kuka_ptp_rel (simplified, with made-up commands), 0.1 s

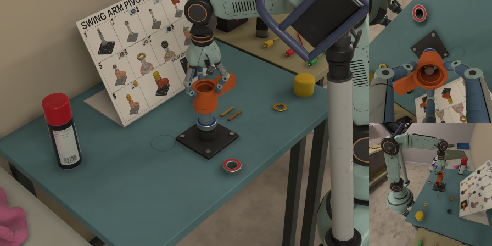R joints -28 3 91 -5 78 4, 380 188 192, 0 -1 -100, 91 42 0, 61, tips 0 -38 146, 33 19 146, -34 20 146. Torso joints 247. Base. Camera -506 1112 1104, 56 -53 -63, -72 -70 -5

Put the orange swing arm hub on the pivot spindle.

PTP_REL {A1 0.12, A2 0.29, A3 1.13, A4 -0.01, A5 -1.41, A6 0.02}
GRIP(46.1)
